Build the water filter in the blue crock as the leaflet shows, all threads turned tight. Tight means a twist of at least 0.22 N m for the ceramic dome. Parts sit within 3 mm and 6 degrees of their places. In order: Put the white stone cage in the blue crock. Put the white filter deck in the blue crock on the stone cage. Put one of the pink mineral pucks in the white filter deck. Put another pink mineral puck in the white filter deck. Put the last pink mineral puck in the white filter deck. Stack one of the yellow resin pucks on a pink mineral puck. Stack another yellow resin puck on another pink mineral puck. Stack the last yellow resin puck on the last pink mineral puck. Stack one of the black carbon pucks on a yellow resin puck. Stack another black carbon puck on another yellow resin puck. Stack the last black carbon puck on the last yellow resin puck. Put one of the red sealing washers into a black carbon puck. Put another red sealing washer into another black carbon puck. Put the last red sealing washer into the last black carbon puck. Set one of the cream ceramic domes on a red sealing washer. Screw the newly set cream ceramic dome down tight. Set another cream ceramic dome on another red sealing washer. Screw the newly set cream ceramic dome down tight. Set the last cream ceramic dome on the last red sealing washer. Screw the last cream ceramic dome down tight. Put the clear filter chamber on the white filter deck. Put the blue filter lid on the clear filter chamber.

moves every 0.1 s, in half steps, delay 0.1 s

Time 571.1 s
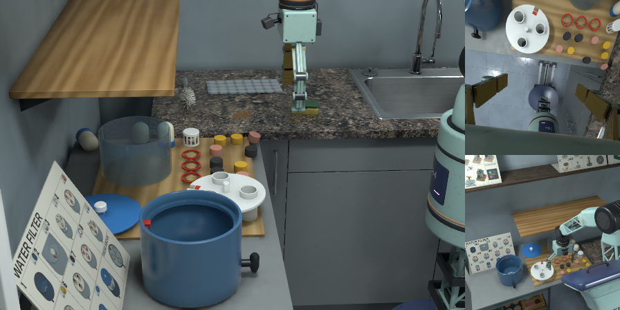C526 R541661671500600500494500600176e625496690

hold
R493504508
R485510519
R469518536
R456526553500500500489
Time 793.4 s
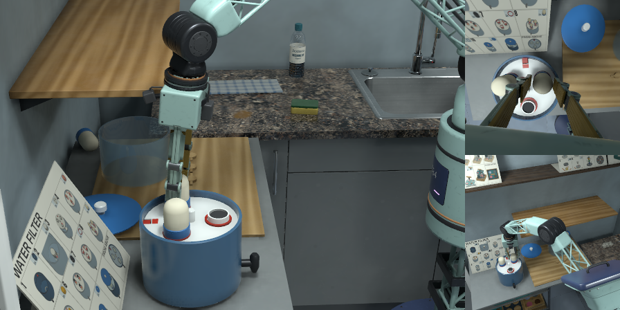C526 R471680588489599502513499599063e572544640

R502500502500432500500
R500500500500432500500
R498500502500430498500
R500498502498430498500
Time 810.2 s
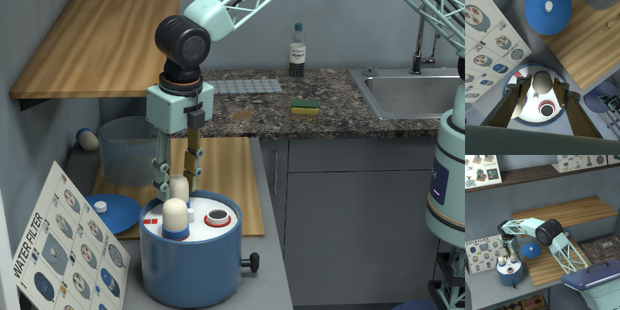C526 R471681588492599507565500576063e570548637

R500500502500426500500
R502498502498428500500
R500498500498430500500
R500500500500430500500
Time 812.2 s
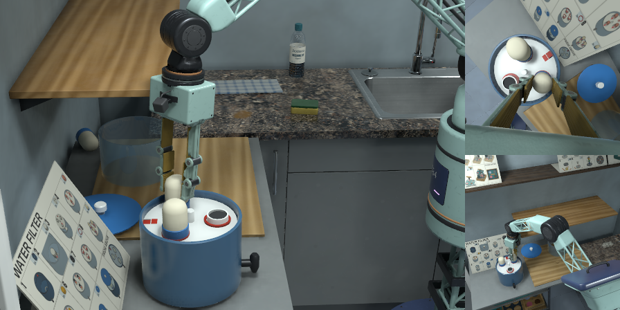C526 R471681589492599493428499570051e570543645

R500502498500572500500
R500502500500572500500
R500502500500572500500
R500502500500570500500
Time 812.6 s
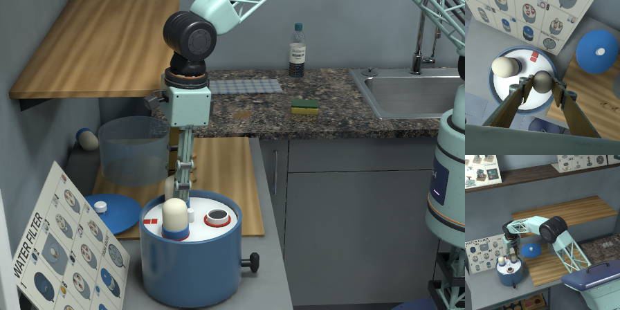C526 R472681589490599497469499595051e572543642

R500502500500570500500
R500502500500574500500
R500502500500574500500
R500502500500574500500
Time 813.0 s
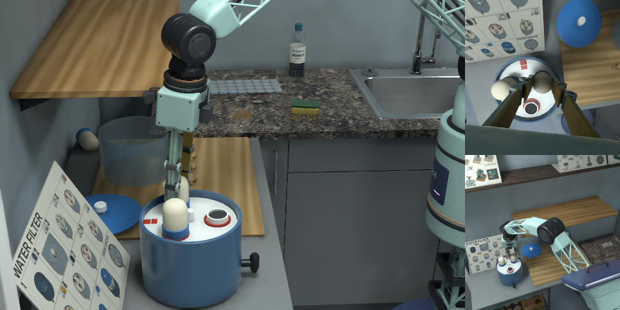C526 R472681588490599504532499595051e571545640

R500502500500576500500
R500502500500576500500
R500502500500578500500
R498502502500580500500
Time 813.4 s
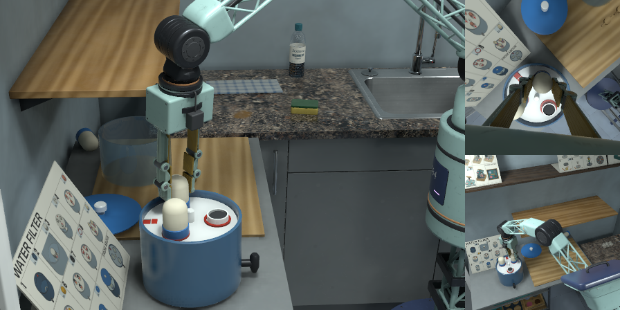C526 R471681588494599509579499561051e569549637

R498502502500580500500
R498502502500582500500
R498502502500582500500
R498502502500572500500
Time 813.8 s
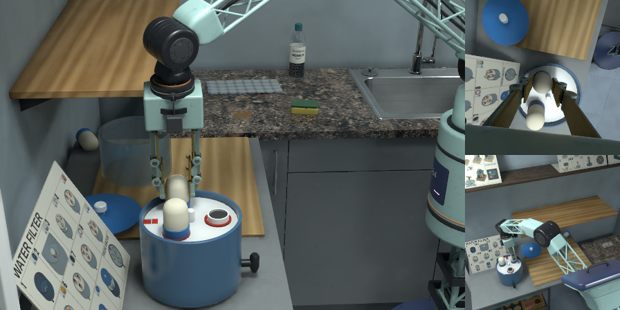C526 R471681588500599511599499511051e566553635

R500502500500560502500
R500502500500546502500
R500502500500536500500
R500502500500526500500
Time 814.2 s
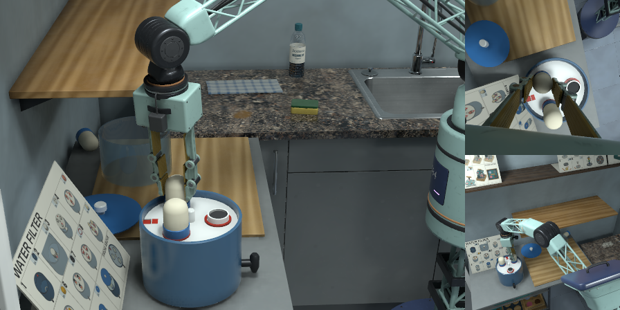C526 R471681588504599510593499464051e563556636

R500502500500518500500
R500502500500510500500
hold
hold
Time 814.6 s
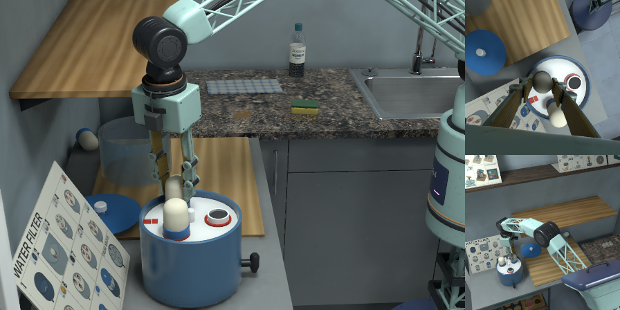C526 R471681588506599509587499451051e563557636

R500502500500508500500
R500502500500514500500
R500502500500518500500
R500502500500518500500
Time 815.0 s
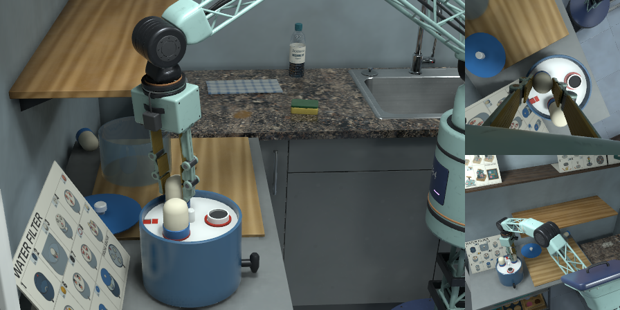C526 R471681588506599509585499447051e562557636

hold
hold
R500502502500510500500
R498502502500516500500
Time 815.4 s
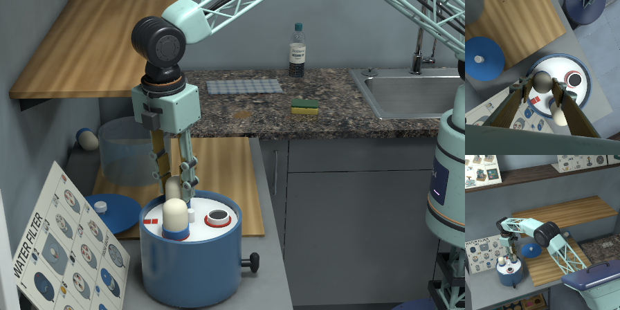C526 R471681588507599508581499441051e562557636

R498502502500518500500
R498502502500518500500
R498502502500514500500
hold
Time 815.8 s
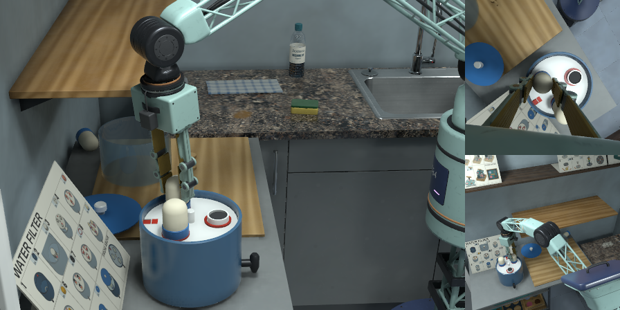C526 R471681588508599507576499435051e562558637

hold
R500500500500500500500
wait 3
R498500500500500500516
hold
hold
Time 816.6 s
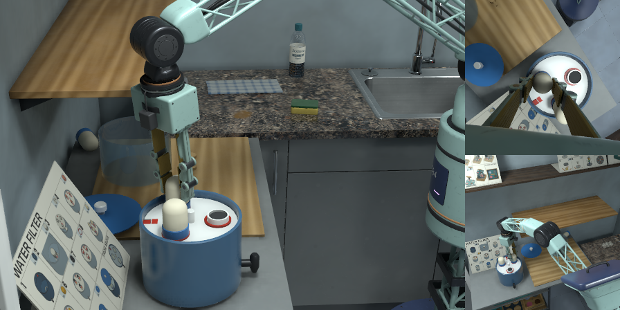C526 R471681588508599507575499434051e562558637

R500500500
hold
hold
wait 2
R500484502500506502500
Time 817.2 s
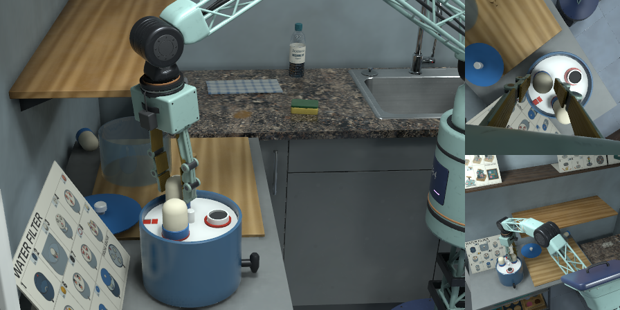C526 R471681588508599507575499434068e562558637

R502464502
R510444505
R524440508
R555442520502500496500
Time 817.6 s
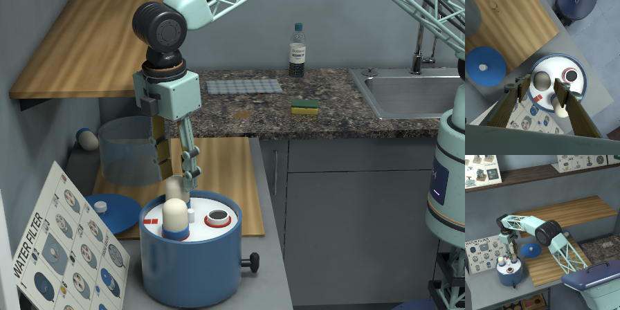C526 R472674588507600507573500432068e564554638

R584450534505500492500
R597462553507500488500
R595472575505500484500
R580482596501502482500
